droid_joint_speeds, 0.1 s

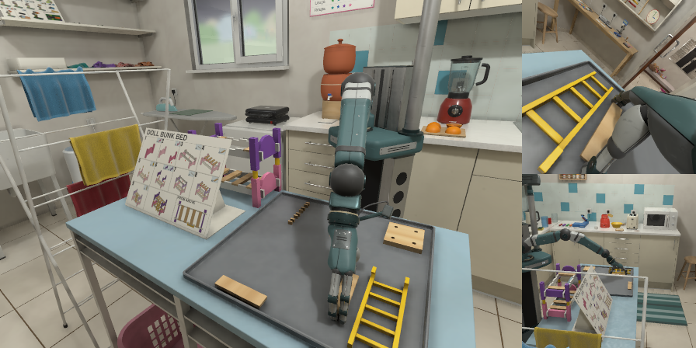R joints -49 69 55 18 9, 548 589 17, -5 8 -100, 74 67 1, 96, tips 16 -18 119, 21 114 119, 4 112 121. Torso joints 637. Base. Camera 850 930 462, -32 -87 -37, -93 36 -4

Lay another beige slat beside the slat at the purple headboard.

[0.00, 0.00, 0.00, 0.00, 0.00, 0.00, 0.000, 0.000, 0.000, 0.000, 0.000, 0.000, 0.000, 0.000, 0.000, 0.000, 0.000, 0.000, 0.00]
